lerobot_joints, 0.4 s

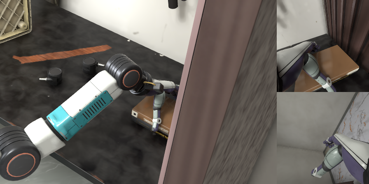R joints 48 16 -13 138 29 -78 127, 566 -47 237, 44 88 15, 84 -36 -40, 93, tips 15 -10 122, 21 103 119, 4 105 123, -13 105 119, -28 101 98. L joints 52 51 52 60 1 -73 28, 432 864 38, 45 5 -89, -1 -100 -6, 93, tips 13 31 111, 21 -117 110, 4 -119 114, -12 -122 108, -29 -116 87. Torso joints 169. Camera 773 40 820, -38 68 -63, 82 56 11
{"right_j1.pos": 48.2, "right_j2.pos": 16.3, "right_j3.pos": -13.1, "right_j4.pos": 138.3, "right_j5.pos": 28.7, "right_j6.pos": -78.1, "right_j7.pos": 127.5, "right_grip.pos": 100, "right_thumb_x.pos": 14.8, "right_thumb_y.pos": -9.7, "right_thumb_z.pos": 122.0, "right_index_x.pos": 21.3, "right_index_y.pos": 103.4, "right_index_z.pos": 119.1, "right_middle_x.pos": 3.9, "right_middle_y.pos": 105.1, "right_middle_z.pos": 122.9, "right_ring_x.pos": -12.6, "right_ring_y.pos": 105.4, "right_ring_z.pos": 119.5, "right_little_x.pos": -28.4, "right_little_y.pos": 101.5, "right_little_z.pos": 98.4, "left_j1.pos": 52.4, "left_j2.pos": 50.9, "left_j3.pos": 52.3, "left_j4.pos": 60.2, "left_j5.pos": 0.9, "left_j6.pos": -73.2, "left_j7.pos": 28.1, "left_grip.pos": 100, "left_thumb_x.pos": 13.4, "left_thumb_y.pos": 30.5, "left_thumb_z.pos": 110.5, "left_index_x.pos": 21.3, "left_index_y.pos": -117.4, "left_index_z.pos": 109.9, "left_middle_x.pos": 3.6, "left_middle_y.pos": -119.3, "left_middle_z.pos": 113.9, "left_ring_x.pos": -11.9, "left_ring_y.pos": -122.2, "left_ring_z.pos": 108.2, "left_little_x.pos": -28.9, "left_little_y.pos": -115.6, "left_little_z.pos": 87.1, "t1.pos": 168.8}

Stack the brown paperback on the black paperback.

{"right_j1.pos": 48.2, "right_j2.pos": 16.3, "right_j3.pos": -13.0, "right_j4.pos": 138.3, "right_j5.pos": 28.7, "right_j6.pos": -78.1, "right_j7.pos": 127.5, "right_grip.pos": 100, "right_thumb_x.pos": 14.8, "right_thumb_y.pos": -9.7, "right_thumb_z.pos": 122.0, "right_index_x.pos": 21.3, "right_index_y.pos": 103.4, "right_index_z.pos": 119.1, "right_middle_x.pos": 3.9, "right_middle_y.pos": 105.1, "right_middle_z.pos": 122.9, "right_ring_x.pos": -12.6, "right_ring_y.pos": 105.3, "right_ring_z.pos": 119.5, "right_little_x.pos": -28.4, "right_little_y.pos": 101.5, "right_little_z.pos": 98.4, "left_j1.pos": 53.7, "left_j2.pos": 51.8, "left_j3.pos": 51.1, "left_j4.pos": 60.6, "left_j5.pos": 0.8, "left_j6.pos": -74.8, "left_j7.pos": 28.3, "left_grip.pos": 100, "left_thumb_x.pos": 14.7, "left_thumb_y.pos": 28.0, "left_thumb_z.pos": 109.9, "left_index_x.pos": 21.2, "left_index_y.pos": -119.7, "left_index_z.pos": 108.2, "left_middle_x.pos": 3.7, "left_middle_y.pos": -121.8, "left_middle_z.pos": 112.1, "left_ring_x.pos": -12.9, "left_ring_y.pos": -123.0, "left_ring_z.pos": 107.9, "left_little_x.pos": -28.8, "left_little_y.pos": -116.4, "left_little_z.pos": 86.4, "t1.pos": 168.8}
